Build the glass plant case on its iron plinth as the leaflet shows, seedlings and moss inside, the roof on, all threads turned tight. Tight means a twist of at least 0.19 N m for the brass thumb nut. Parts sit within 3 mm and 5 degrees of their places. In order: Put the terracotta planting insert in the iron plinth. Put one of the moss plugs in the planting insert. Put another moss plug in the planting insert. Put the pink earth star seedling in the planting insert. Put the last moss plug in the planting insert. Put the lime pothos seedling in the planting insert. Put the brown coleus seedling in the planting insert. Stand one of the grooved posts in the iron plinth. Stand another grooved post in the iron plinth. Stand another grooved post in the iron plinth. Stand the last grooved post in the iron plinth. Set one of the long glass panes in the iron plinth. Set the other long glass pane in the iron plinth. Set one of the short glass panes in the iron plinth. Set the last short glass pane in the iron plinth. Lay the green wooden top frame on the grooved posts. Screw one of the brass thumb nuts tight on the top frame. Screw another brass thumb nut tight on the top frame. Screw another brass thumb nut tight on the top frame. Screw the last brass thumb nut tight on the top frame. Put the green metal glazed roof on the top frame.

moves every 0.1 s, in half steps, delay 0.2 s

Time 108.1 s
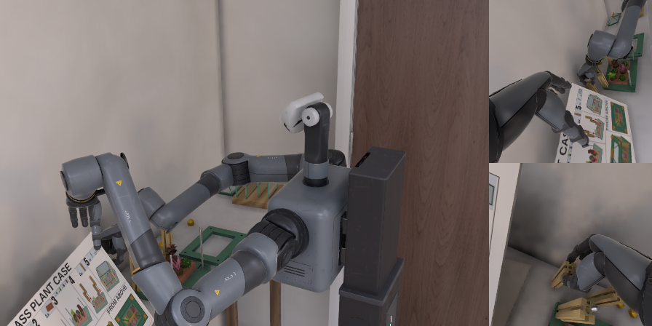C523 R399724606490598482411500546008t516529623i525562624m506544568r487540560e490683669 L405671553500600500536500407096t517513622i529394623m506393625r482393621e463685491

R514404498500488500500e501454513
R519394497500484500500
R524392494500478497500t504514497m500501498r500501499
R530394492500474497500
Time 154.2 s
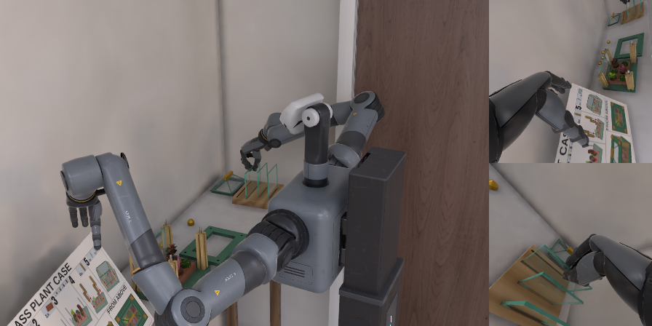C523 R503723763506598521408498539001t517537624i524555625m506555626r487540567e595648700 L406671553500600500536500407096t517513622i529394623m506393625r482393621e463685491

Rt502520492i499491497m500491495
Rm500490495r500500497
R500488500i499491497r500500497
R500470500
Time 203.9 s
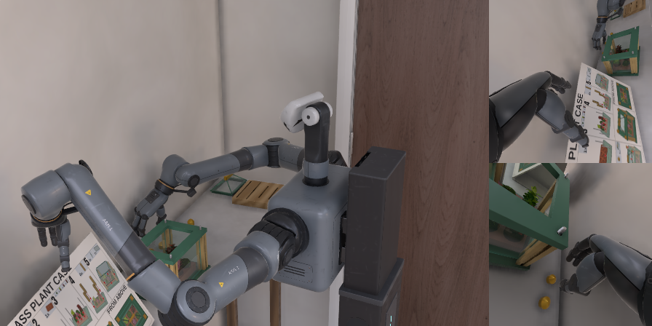C523 R418737661486598514429500430041t516518624i526575624m506575624r487540567e523688707 L393671531500600500536500407096t517513622i529394623m506393625r482393621e466679488

R500510503
hold
hold
R500512500t500502500i500498500m500498500
R500528500t501506499
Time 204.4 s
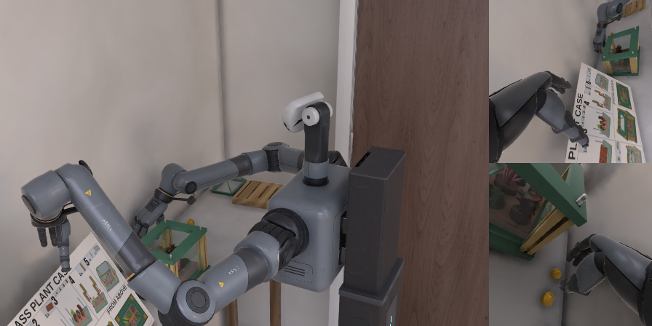C523 R418740662485598515430500428041t516518624i526575624m506575624r487540567e523690707 L394671531500600500536500407096t517513622i529394623m506393625r482393621e466679488

R500538500t500502500i500499500
R500540500t501506499i500498500m500498499
R501534499t500499500i500500501m500499500
R501520499
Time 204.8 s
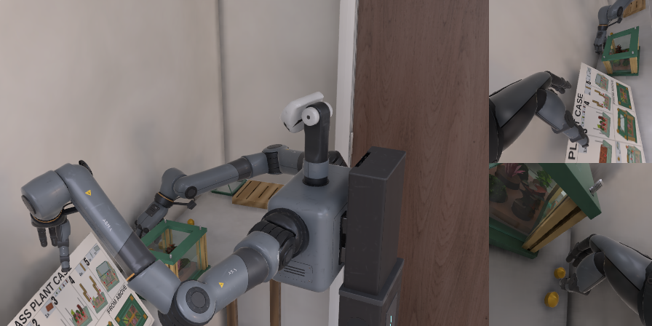C523 R418747662486598515430500428035t517522623i526573624m506573624r487540567e523694706 L394671531500600500536500407096t517513622i529394623m506393625r482393621e466679488

R500508500i500501500m500501501
hold
R501504501
hold
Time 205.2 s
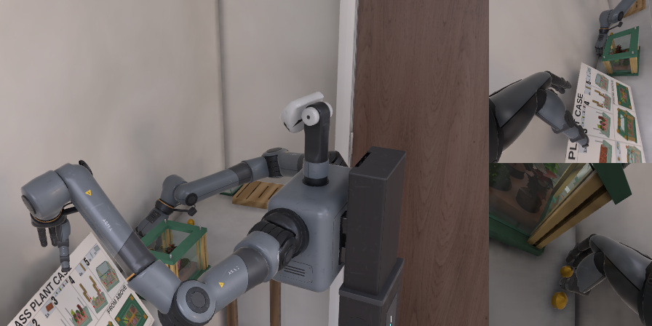C523 R418750662485598515430500428036t517521623i526573624m506573625r487540567e523695706 L394671531500600500536500407096t517513622i529394623m506393625r482393621e466679488

R501502501t500502500i500498500m500497500
R500502500501498499500t500504500i500496500m500495500
Rm500495500
Rt500503501i500495500m500495500
Rt500503501i500495500m500495500
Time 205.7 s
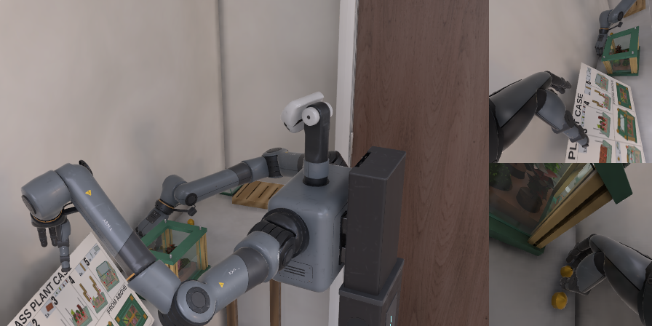C523 R418750662485598515431501428030t517524623i526571625m506569625r487540567e523695705 L394671531500600500536500407096t517513622i529394623m506393625r482393621e466679488

Rt500503500i500495500m500495500
Rt500505500i499495500m500495500
Rt500505500i499495500m500495500
Rt500502500i499494500m500494500
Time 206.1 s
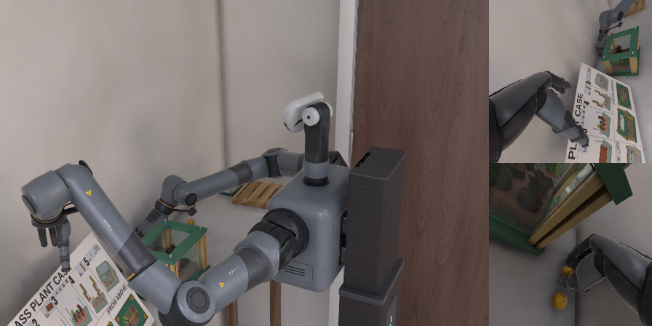C523 R418750662485598515431501428021t517527624i525567625m506563625r487540567e523695706 L394671531500600500536500407096t517513622i529394623m506393625r482393621e466679488

Rt500499500i499494500m500500499
Rm500500499
Rt500508498i500498499m500497498
Rt501513497i500497498m500494498r500500498
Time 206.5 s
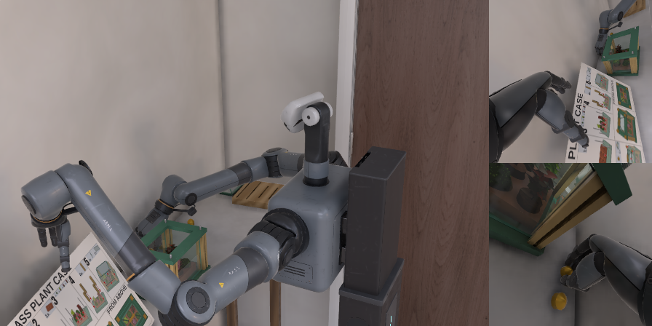C523 R418750661485598515431501428020t517526624i525563626m506562625r487540567e522695706 L394671530500600500536500407096t517513622i529394623m506393625r482393621e466679488

Rt501515496i500496498m500493498r500500497
Rt501513497i500494498
Rr500500497
Rr500500497
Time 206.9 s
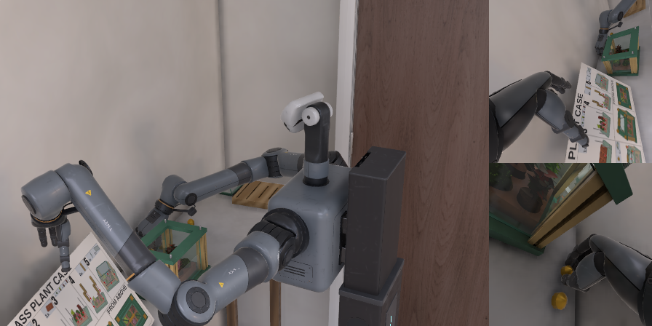C523 R418750662485598515431501428017t517529624i525563625m506561625r487540564e523695706 L394671531500600500536500407096t517513622i529394623m506393625r482393621e466679488

hold
Rr500500497
R501500501
R501482499
R502460496500498500500t501510498i500495499r500501498
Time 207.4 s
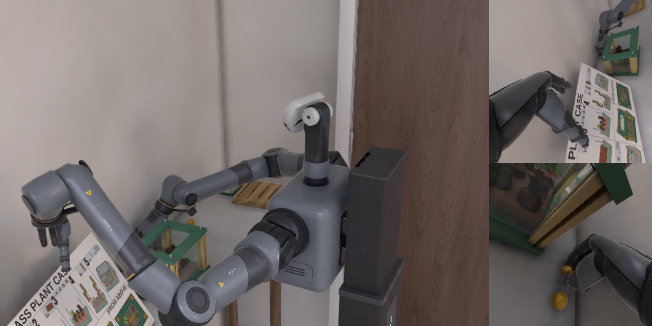C523 R418750662485598515431501428017t517529624i525563625m506561625r487540560e523695706 L394671531500600500536500407096t517513622i529394623m506393625r482393621e466679488

R501430483500492500500t500508498i500496499m500494498r500501498e494462505
R503408468500488500500
R504398453500482500500t501510498r500501499
R505400445500478500500t501511497i500495498m500494497r500501499
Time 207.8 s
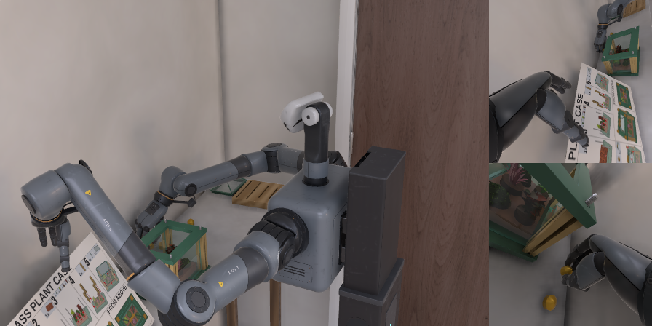C523 R418736658484598514435501424017t517529624i525563625m506561625r487541558e521688706 L394671531500600500536500407096t517513622i529394623m506393625r482393621e466679488

R501402438500474500500t501512497m500493497
R500406431500472500500r500501499
R498422419499466499500
R497440406499460499500
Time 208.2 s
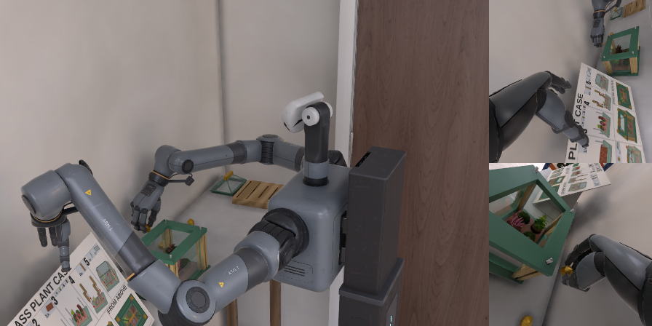C523 R418715644482598511450500413017t517529624i525563624m506561625r486542557e514680703 L394671531500600500536500407096t517513622i529394623m506393625r482393621e466679488

R495460398500456500500e442478444
R495474392500454500500
R496488399500458500500
R497498415500464500500
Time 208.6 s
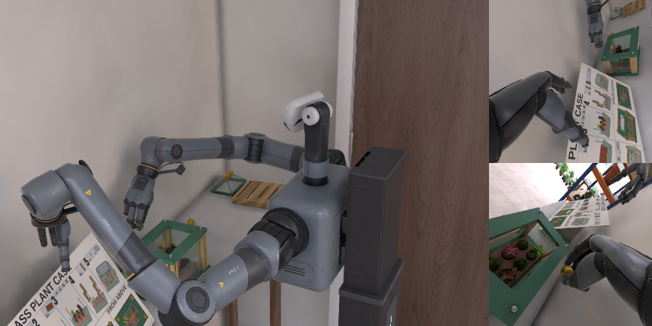C523 R417705622480598504481501402017t517529624i525563624m506561625r486543556e502676690 L394671531500600500536500407096t517513622i529394623m506393625r482393621e466678488

R498508443499476501500
R499514469499488501500
R501510489
R501502499500498500500
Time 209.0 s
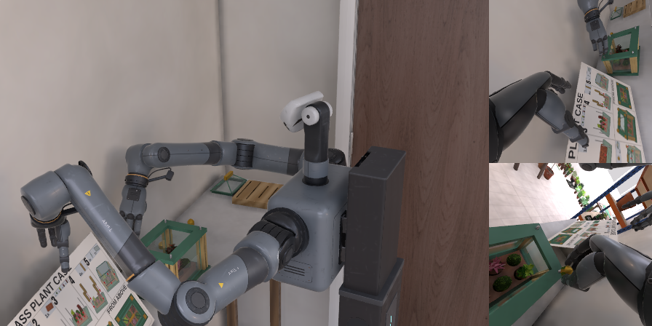C523 R416707608479598500501500400017t517529624i525563624m506561625r486543556e495676680 L393671530500600500536500407096t517513622i529394623m506393625r482393621e466678488

hold
hold
R500500500
R500504500
R500506500499502501500
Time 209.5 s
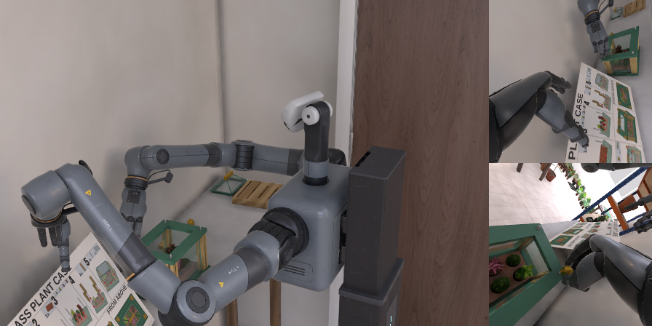C523 R416707608479598500502500400017t517529624i525563624m506561625r486543556e495677680 L393671531500600500536500407096t517513622i529394623m506393625r482393621e466678488

R500508500500502503500
R500510500
R500510500
R500510500
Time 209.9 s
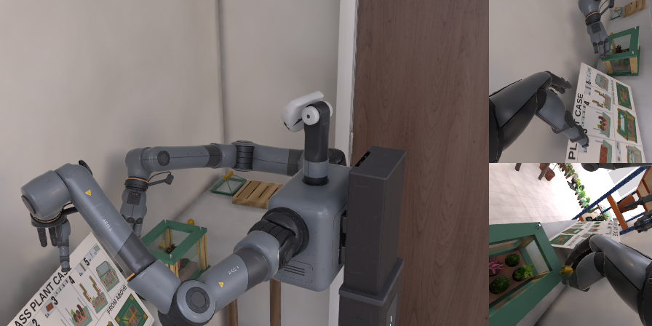C523 R416708608478598500501500400017t517529624i525563624m506561625r486543556e495678681 L394671531500600500536500407096t517513622i529394623m506393625r482393621e466678488

R500510500
R501508499
hold
hold
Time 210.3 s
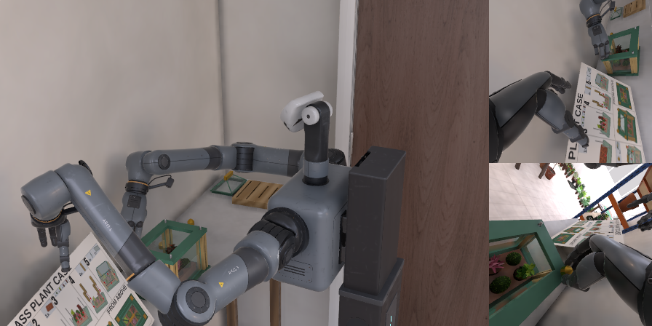C523 R416711608478598500501500400017t517529624i525563624m506561625r486543556e495679681 L394671531500600500536500407096t517513622i529394623m506393625r482393621e466678488

hold
R499502499500540500500t500514496i500495499m500492497
R499504499500582500500t500515496i500494499e522476540
R499504499500596500500e517484528 Le500502500
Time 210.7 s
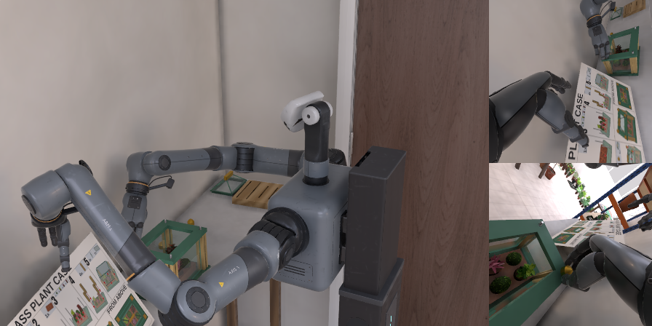C523 R416711608479598505480501402017t517529624i525563624m506560624r486543556e496678682 L394671531500600500536500407096t517513622i529394623m506393625r482393621e466678488

R497504497500596500500m500492496e503520503 Le499500499
R497504497500598500500t501514496m500491496
R497504497499606501500
R495504497501614501500
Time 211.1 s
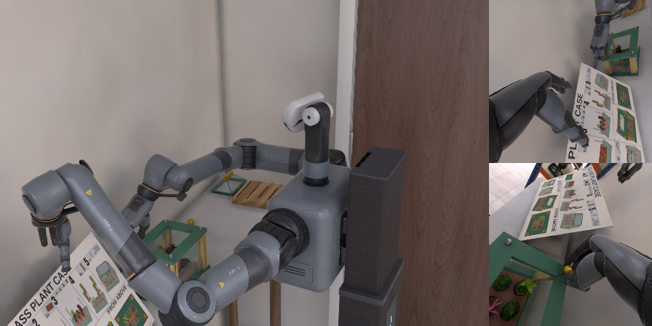C523 R416711607486598517426501433017t516529624i525563625m506561624r486543556e497678684 L394671531500600500536500407096t517513622i529394623m506393625r482393621e466679488

R495504497501616501500
R496504498501616501500e463476410 Le499500501
R496504498501616501500e468436398
R497504500503600500500e482414404
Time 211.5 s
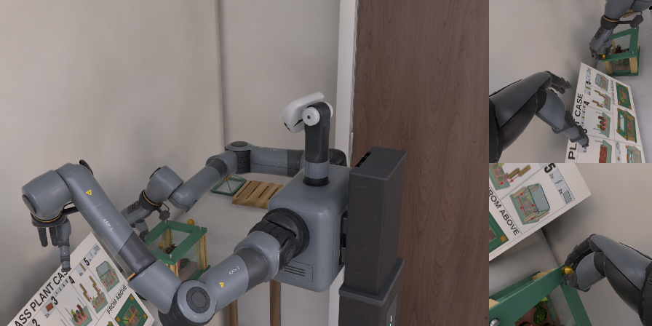C523 R416711607503598522401500514017t516529624i525563625m506561624r486543556e490675669 L394671531500600500536500407096t517513622i529394623m506393625r482393621e465679489

R500502500503558500500t503515496i500495499
R500502500
hold
R500502500500500500500
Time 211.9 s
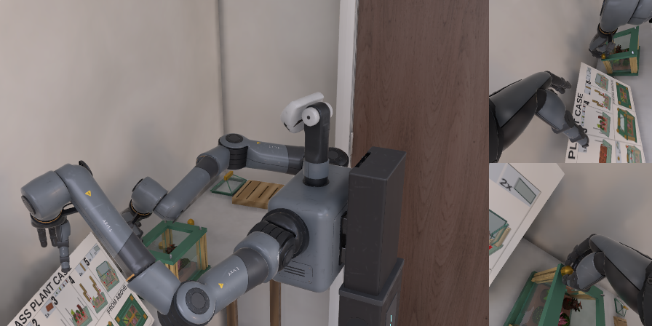C523 R416711607513597519418499557017t516529624i525563625m506561624r486543556e487664656 L394671530500600500536500407096t517513622i529394623m506393625r482393621e465679489

Rt502510498i500496499m500494498e501492499
R501502499499502499500t500502500i500499500m500499500
R501500499497498500500t500499500i500501500m500501500e504488507
R500500503496484501500t500498500i500501500m500501500e507488526
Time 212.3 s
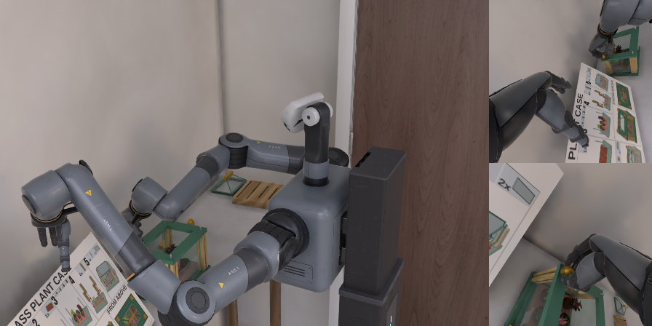C523 R416710607513597519418500558018t517529624i525563625m506561625r486543556e487663656 L394671531500600500536500407096t517513622i529394623m506393625r482393621e465679489

R498500504493470504500t500498500i500502500m500502500
R493500507491466505500t500498500i500503500m500503500
R487500506490466504500t500494500i501507500m500508500r500499502
R486500505490466504500t500493499i501508500m500509500r500498506
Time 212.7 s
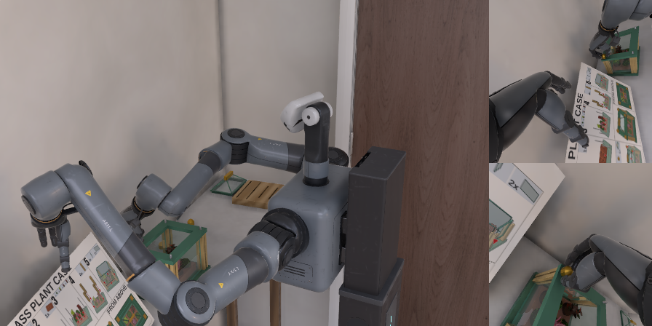C523 R415710607507598516409500541024t517524624i525565625m506564625r486543556e489662664 L394671530500600500536500407096t517513622i529394623m506393625r482393621e465679489

R486502502490466504500r500498507
R486502494490466501500r500498506
R485502486490466501500t500502499r500499505
R483500483489466502500t500505499e505506514
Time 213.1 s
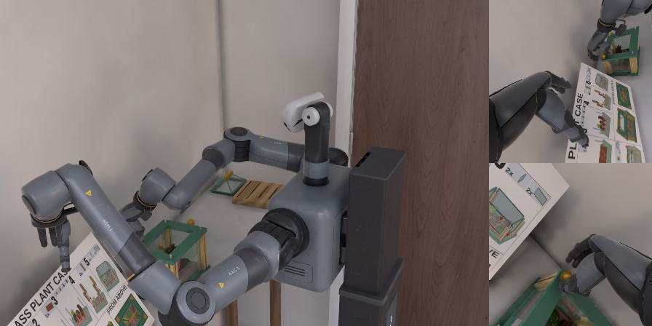C523 R412711607502599510401500516042t517514624i526573625m506572625r487541563e491664671 L394671531500600500536500407096t517513622i529394623m506393625r482393621e465679489

R481498488490466501500t500506499
R479498495490466501500t500509500
R479498503490466501500t499510500
R481500512494466500500t498510500
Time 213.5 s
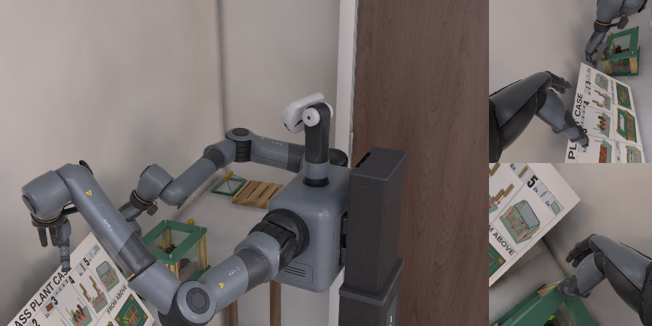C523 R409711603500600503400500490043t519514623i526573625m506573625r487540566e492666674 L394671530500600500536500407096t517513622i529394623m506393625r482393621e465679489

R486500518499466499500t496508499
R490502522500466500500t493506499
R499502523500466500500t492501499
R510502518499466499500t494497500 L500498506
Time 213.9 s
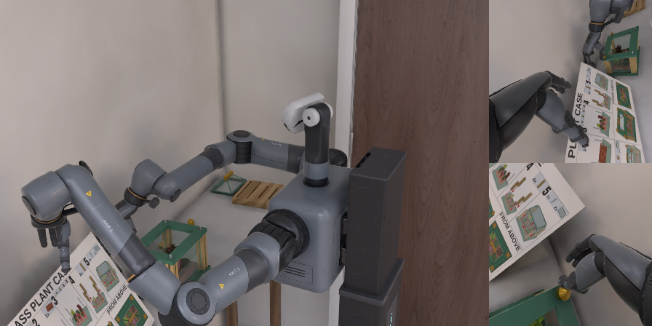C523 R406711604500600501406500465030t519527623i526573625m506573625r487540566e493669677 L394671530500600501537501407096t517513622i529394623m506393625r482393621e465679489

R518500511500464500500t496493501 L501498501
R521500503500464500500t498491502
R524502497499466499500t500490502e509502513
R527502492499466499500t502489502
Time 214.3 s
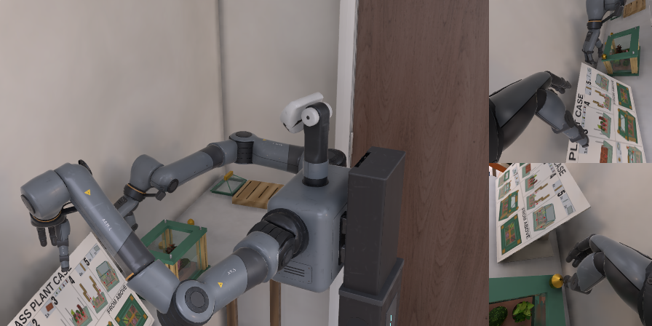C523 R409711607500600501419500442030t512527622i526573625m506573625r487540566e495671681 L393671531500600500536500407096t517513622i529394623m506393625r482393621e465679489

R528500483500466500500t505491501 L503498500
R525498477500466500500t507495501
R519498473500466500500t506500500 L503500497
R510498472499466499500t505503500
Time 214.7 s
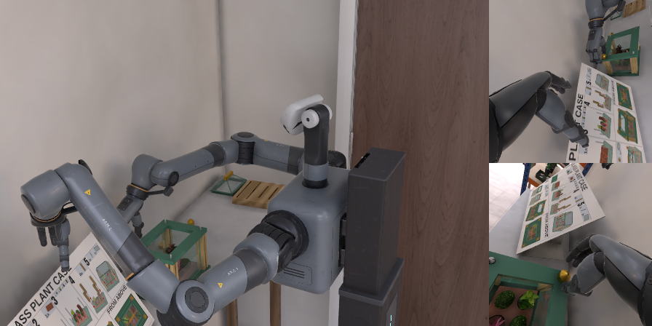C523 R414711605500600500436500423044t514513624i526573625m506573625r487540566e496672682 L394671531500600500536500407096t517513622i529394623m506393625r482393621e465679489

R503500473500466497500t503505500
R497500479501468499500t501508500
R491500484500474500500t499510499
R482500492500486500500t497511499
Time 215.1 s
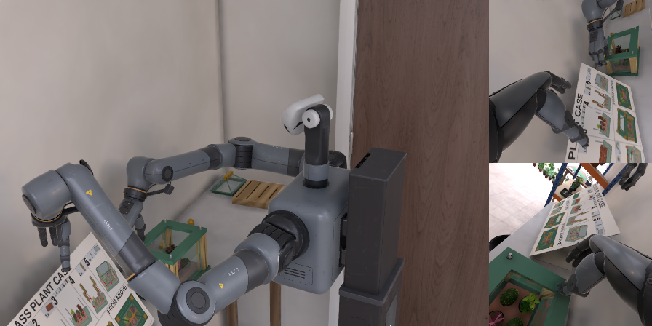C523 R416711599501600501460501408045t522512624i526573625m506573625r487540566e493674676 L394671531500600500536500407096t517513622i529394623m506393625r482393621e465679489

R473500500t495510499
R471500512t494507499e495490486
R476500521500498500500t492502499
R487502525t493497500
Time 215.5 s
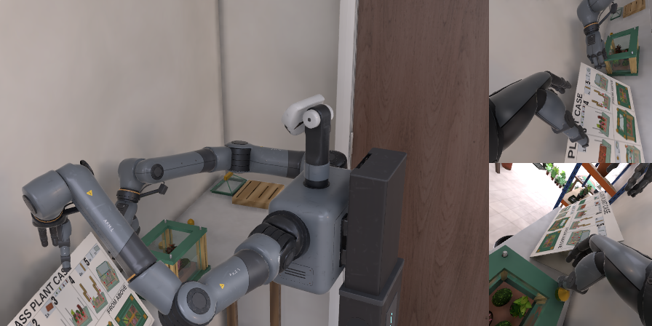C523 R411711598501600501464501407030t520527623i526573625m506573625r487540566e491674671 L394671530500600500537500407096t517513622i529394623m506393625r482393621e465679489

R500502527500500500500t495495501 L501500504
R508502527t496491501 L501498504
R514502522t499488502
R523502514t501486502
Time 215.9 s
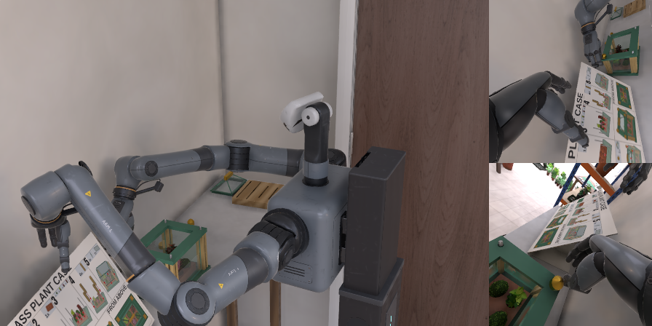C523 R411711602500600500464500407026t513531621i526573625m506573625r487540566e491674673 L393671530500600500537500407096t517513622i529394623m506393625r482393621e465679488

R528502504t504485502
R530502492t507490502
R522500480t508496501 L503498497
R510500475t506501501
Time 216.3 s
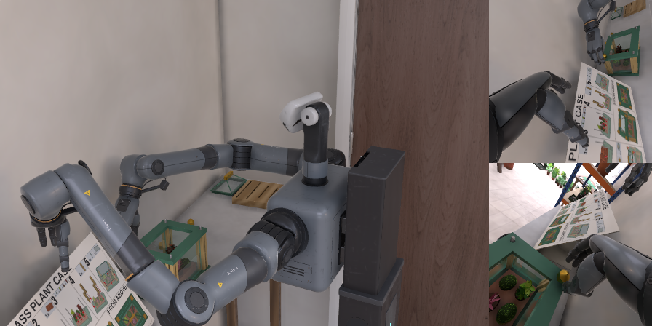C523 R415712604500600500464500407044t513513624i526573625m506573625r487540566e493675678 L393671531500600500536500407096t517513622i529394623m506393625r482393621e465679489

R500500476t504504500 L499502496
R490500480t502506500
R484498482t500509499
R478498490t498511499
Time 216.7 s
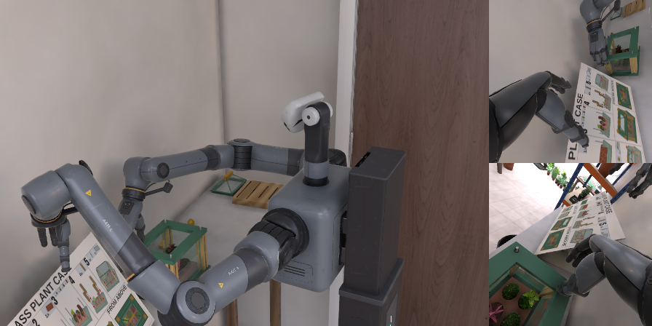C523 R416712599501600501464501407047t521510624i526573625m506573625r487540566e492675675 L394671531500600500536500407096t517513622i529394623m506393625r482393621e465679489

R472500498t496512499
R471500512t495509499 L496502501
R475500523t493505499
R486502529t491500500
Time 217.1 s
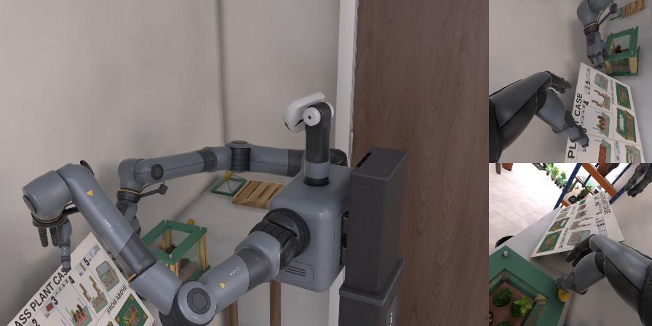C523 R412711598501600500464501407033t523524623i526573625m506573625r487540566e490674671 L394671530500600500536501407096t517513622i529394623m506393625r482393621e466679488

R497502530t491496500
R507502529t492492501 L501498504
R516502524t496489502
R523502517t499486503
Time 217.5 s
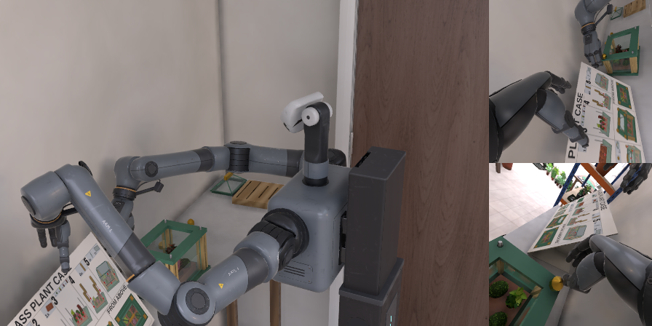C523 R411711602500600500464500407026t513531621i526573625m506573625r487540566e491675673 L393671530500600500537500407096t517513622i529394623m506393625r482393621e465679488

R528502507t502485503e508496525
R529504493t504487502
R524500482t507494501 L506496498
R511500477t508499500
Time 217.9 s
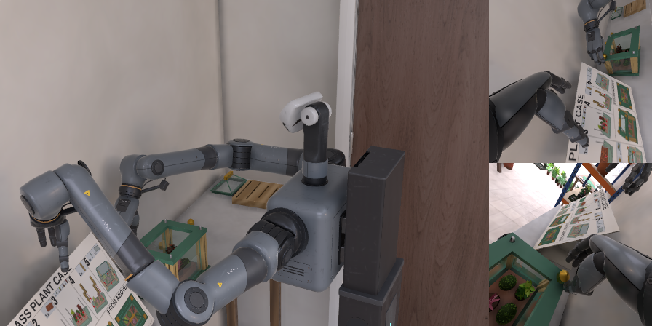C523 R415712604500600501464501407043t510514624i526573625m506573625r487540566e493675677 L393671532500600500536500407096t517513622i529394623m506393625r482393621e465679489

R499500474t507503500 L499502496
R492500475t506507500
R484500482t502511499
R478500490t500513499
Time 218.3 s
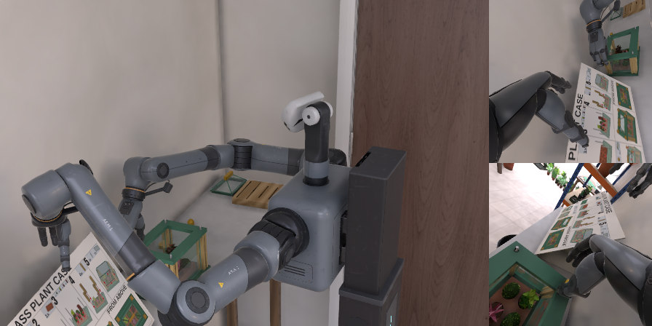C523 R416712599501600501464501407049t521508624i526573625m506573625r487540566e492674675 L394671531500600500536500407096t517513622i529394623m506393625r482393621e465679489

R473500497t497514499
R471500510t496511499
R475500523t493508499
R484500530t492502500
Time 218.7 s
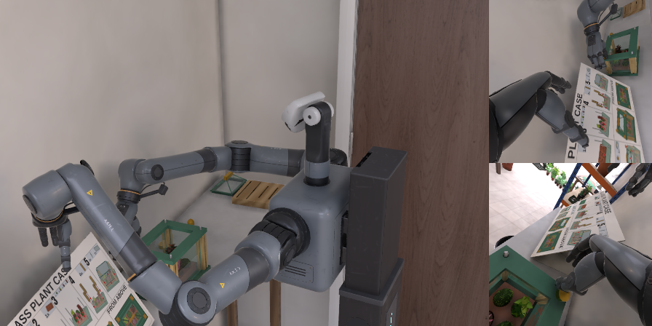C523 R412712597501600500464501407033t524523623i526573625m506573625r487540566e490674671 L394671530500600500536501407096t517513622i529394623m506393625r482393621e466679488

R495502531t491497500 L501498504
R507502529t492493501 L501498504
R516502524t495488502
R522502518t498484503 L501498504
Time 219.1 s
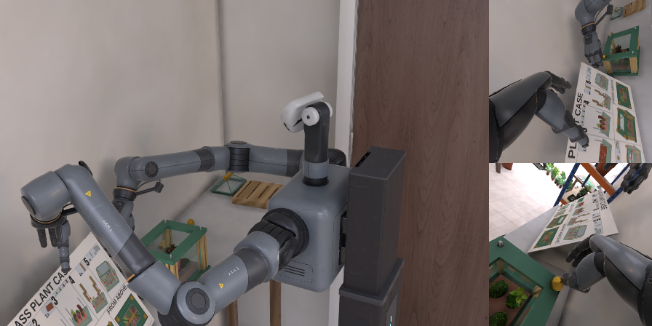C523 R411711602500600500464500407023t513534620i526573625m506573625r487540566e491675673 L393671530500600500537500407096t517513622i529394623m506393625r482393621e466679488

R526504517t501481504
R527502524t505479504
R525504528t509480503e512498529
Rt508493501 L504498499
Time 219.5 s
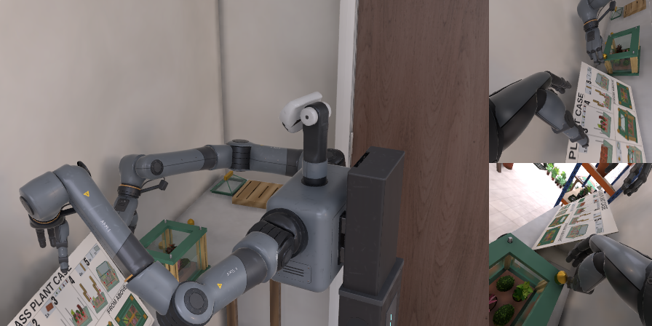C523 R415712606500600501464501407038t510519623i526573625m506573625r487540566e494675678 L393671531500600500536500407096t517513622i529394623m506393625r482393621e465679489

Rt503504500
Rt501508500
L500502497
hold
